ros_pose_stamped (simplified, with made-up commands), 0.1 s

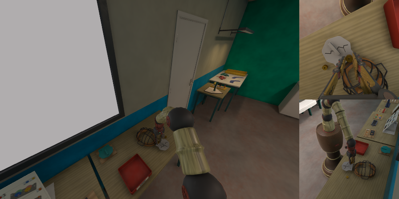R 648 -62 929, -1 0 -100, -13 99 0, 25. Base. Camera 68 169 1770, 83 -21 -51, -24 -97 0
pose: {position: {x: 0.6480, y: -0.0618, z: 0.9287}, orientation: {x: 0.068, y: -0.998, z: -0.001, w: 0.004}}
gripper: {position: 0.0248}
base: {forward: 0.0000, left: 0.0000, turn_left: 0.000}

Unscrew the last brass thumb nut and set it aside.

pose: {position: {x: 0.6421, y: -0.0578, z: 0.9328}, orientation: {x: 0.081, y: -0.997, z: -0.001, w: 0.005}}
gripper: {position: 0.0203}
base: {forward: 0.0001, left: 0.0000, turn_left: 0.000}
